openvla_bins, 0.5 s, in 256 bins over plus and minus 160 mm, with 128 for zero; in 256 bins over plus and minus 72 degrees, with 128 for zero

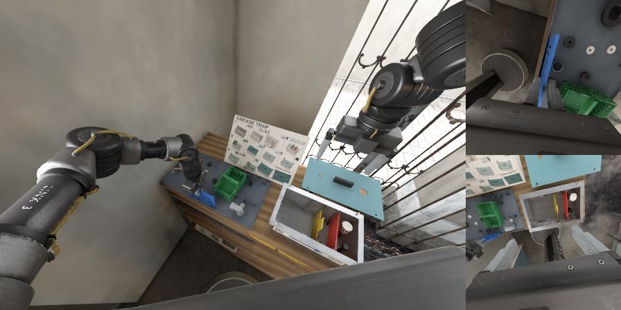R 301 18 437, 0 67 74, 89 34 -30, 110. L -161 172 763, 0 67 74, 45 -67 60, 16. Base. Camera 798, 0 -67 -74

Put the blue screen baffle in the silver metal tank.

128 128 128 128 128 128 255 128 129 130 128 128 128 0 128 128 128
